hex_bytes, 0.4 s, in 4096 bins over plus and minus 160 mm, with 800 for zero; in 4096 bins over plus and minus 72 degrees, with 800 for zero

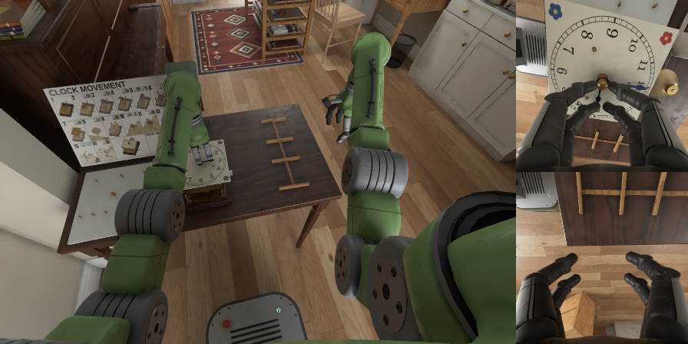R 270 533 536, 0 100 0, -22 0 98, 70, tips 19 -43 147, 18 43 147, -18 43 147, -18 -43 147. L -185 588 472, 0 100 0, -38 0 93, 14, tips 18 16 146, 18 -14 147, -18 -10 146, -18 9 147. Base. Camera 747, 0 82 57, 100 0 0

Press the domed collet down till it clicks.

80080080080080080073C8008008008008008008008008008008008008077FF7EA800800800FFF8007B87F18008647EF80085A7DE8007AA7DF800800800
